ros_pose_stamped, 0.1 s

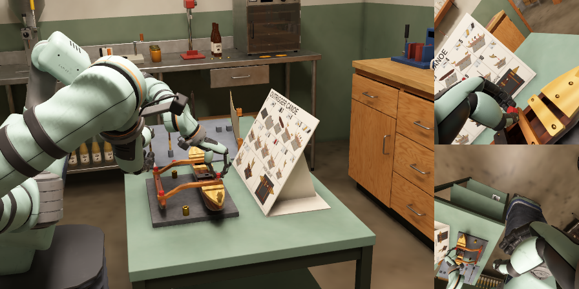R 339 -386 381, 34 93 -15, -28 -5 -96, 20, tips 13 23 105, 20 56 106, 5 56 105. L 542 111 112, 4 3 -100, -100 0 -4, 8, tips 13 -27 104, 20 -48 105, 6 -49 106. Base. Camera 318 -1127 626, 17 93 -32, 98 -19 -5
right_pose: {position: {x: 0.3394, y: -0.3858, z: 0.3814}, orientation: {x: -0.724, y: 0.225, z: -0.034, w: 0.651}}
right_gripper: {position: 0.0199}
right_thumb: {thumb_x: 0.0128, thumb_y: 0.0230, thumb_z: 0.1046}
right_index: {index_x: 0.0198, index_y: 0.0555, index_z: 0.1055}
right_middle: {middle_x: 0.0054, middle_y: 0.0556, middle_z: 0.1054}
left_pose: {position: {x: 0.5425, y: 0.1110, z: 0.1116}, orientation: {x: -0.709, y: 0.705, z: -0.004, w: 0.022}}
left_gripper: {position: 0.0084}
left_thumb: {thumb_x: 0.0126, thumb_y: -0.0274, thumb_z: 0.1041}
left_index: {index_x: 0.0198, index_y: -0.0476, index_z: 0.1051}
left_middle: {middle_x: 0.0057, middle_y: -0.0492, middle_z: 0.1056}
base: {forward: 0.0000, left: 0.0000, turn_left: 0.000}

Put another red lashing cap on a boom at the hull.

right_pose: {position: {x: 0.3393, y: -0.3859, z: 0.3814}, orientation: {x: -0.724, y: 0.225, z: -0.034, w: 0.651}}
right_thumb: {thumb_x: 0.0124, thumb_y: 0.0236, thumb_z: 0.1042}
right_index: {index_x: 0.0198, index_y: 0.0556, index_z: 0.1055}
right_middle: {middle_x: 0.0057, middle_y: 0.0555, middle_z: 0.1060}
left_pose: {position: {x: 0.5425, y: 0.1110, z: 0.1068}, orientation: {x: -0.709, y: 0.705, z: -0.003, w: 0.022}}
left_gripper: {position: 0.0000}
left_thumb: {thumb_x: 0.0131, thumb_y: -0.0328, thumb_z: 0.1026}
left_index: {index_x: 0.0192, index_y: -0.0448, index_z: 0.1042}
left_middle: {middle_x: 0.0047, middle_y: -0.0456, middle_z: 0.1038}
